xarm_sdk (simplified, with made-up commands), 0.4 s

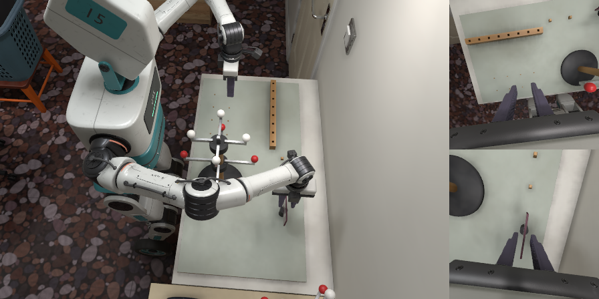R 595 -209 118, 0 0 -100, 100 -1 0, 31. L 380 174 248, 0 0 -100, -1 -100 0, 36. Base. Camera 414 -648 1235, -4 50 -87, 100 6 0
right.set_servo_cartesian([595.2, -209.1, 118.1, 179.9, 0.1, 89.2])
right.set_gripper_position(205)
left.set_servo_cartesian([380.2, 174.2, 248.2, 180.0, 0.1, -0.3])
left.set_gripper_position(237)
base.move(0.0, 0.0, 0.0)

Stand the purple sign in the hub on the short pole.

right.set_servo_cartesian([595.1, -209.1, 87.5, 179.9, 0.1, 89.2])
right.set_gripper_position(197)
left.set_servo_cartesian([380.3, 174.1, 248.2, 180.0, 0.1, -0.3])
